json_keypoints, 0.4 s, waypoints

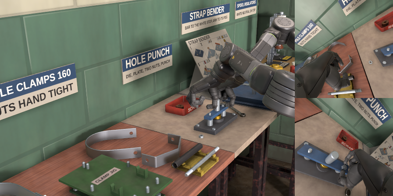R 520 -109 56, -1 0 -100, 93 -36 0, 11, tips 18 28 106, 19 65 108, 6 45 63, -10 41 56, -22 41 52. L 535 190 152, 0 0 -100, -100 0 0, 14, tips 18 -26 106, 17 -67 107, 6 -44 75, -10 -40 66, -21 -39 60. Base. Camera 248 1334 606, 37 -87 -33, -92 -38 -4
{"right": {"points": [520.7, -108.4, 176.2, 505.5, -103.1, 56.3, 534.7, -114.5, 56.2], "thumb": [18.3, 28.4, 105.9], "index": [18.9, 65.1, 107.5], "middle": [6.2, 44.6, 63.1], "ring": [-10.1, 41.2, 56.3], "little": [-22.3, 40.8, 51.8]}, "left": {"points": [535.2, 190.8, 272.0, 518.0, 190.3, 152.0, 552.5, 190.2, 152.1], "thumb": [17.7, -26.0, 106.2], "index": [17.4, -67.4, 107.3], "middle": [6.1, -43.5, 74.5], "ring": [-9.8, -39.9, 65.7], "little": [-21.4, -39.3, 59.9]}, "base": [0.0, 0.0, 0.000]}

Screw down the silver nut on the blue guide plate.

{"right": {"points": [522.6, -109.4, 176.8, 508.1, -116.3, 56.8, 537.2, -102.7, 56.8], "thumb": [17.3, 27.5, 105.9], "index": [17.9, 66.1, 107.2], "middle": [6.2, 43.5, 71.6], "ring": [-10.1, 40.2, 62.3], "little": [-21.1, 39.7, 55.1]}, "left": {"points": [535.4, 189.6, 272.4, 518.2, 189.2, 152.4, 552.7, 189.1, 152.4], "thumb": [17.2, -26.0, 105.7], "index": [17.3, -67.5, 107.4], "middle": [6.0, -43.4, 74.2], "ring": [-9.9, -40.2, 65.4], "little": [-21.2, -39.3, 60.1]}}
